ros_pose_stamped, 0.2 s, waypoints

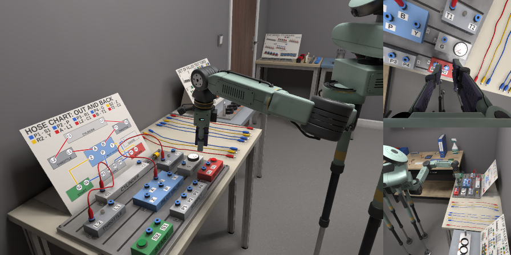R 714 26 138, 6 -12 -99, -15 -98 11, 24. Base. Camera 743 890 579, 0 -92 -40, -100 1 -3
pose: {position: {x: 0.7135, y: 0.0264, z: 0.1383}, orientation: {x: 0.995, y: -0.071, z: 0.036, w: 0.058}}
gripper: {position: 0.0239}
base: {forward: 0.0000, left: 0.0000, turn_left: 0.000}

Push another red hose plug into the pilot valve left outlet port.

pose: {position: {x: 0.6706, y: -0.0214, z: 0.1313}, orientation: {x: 0.986, y: -0.138, z: -0.076, w: 0.061}}
